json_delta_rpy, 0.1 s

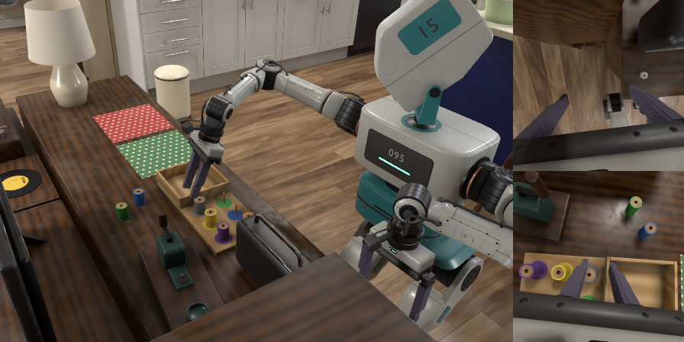R 523 -410 846, 37 -5 -93, -14 -99 0, 44. L 400 215 872, 0 0 -100, 0 -100 0, 128. Base. Camera 1070 584 1659, -52 -65 -55, -79 61 3

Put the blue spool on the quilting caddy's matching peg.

{"right": {"position": {"x": 12.6, "y": -17.3, "z": 0.7}, "rotation": {"roll": -0.1, "pitch": -1.1, "yaw": -1.8}}}
